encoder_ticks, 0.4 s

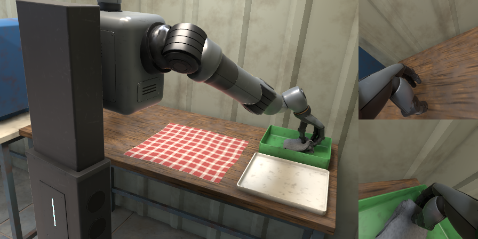R joints 47 36 -45 41 25 -56 73, 728 -444 42, 1 1 -100, 65 -76 0, 19, tips 17 32 123, 25 68 124, 6 67 125, -14 63 121. L joints -13 16 -11 126 -14 -87 48, 445 315 93, -2 -1 -100, -80 -59 2, 46, tips 17 -15 123, 26 -78 124, 6 -78 124, -15 -78 121. Torso joints 703. Base. Camera -588 -648 587, 78 50 -37, 56 -83 6
2587,2460,1536,2520,2335,1407,2880,19,17,32,123,25,68,124,6,67,125,-14,63,121,1903,2225,1921,3484,1889,1059,2591,46,17,-15,123,26,-78,124,6,-78,124,-15,-78,121,703,0,0,2048

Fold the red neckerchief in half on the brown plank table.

2536,2574,1582,2779,2351,1253,2900,35,17,21,123,25,72,124,6,73,125,-15,73,121,1903,2225,1921,3484,1890,1058,2591,46,17,-15,123,26,-78,124,6,-78,124,-15,-78,121,703,0,0,2048
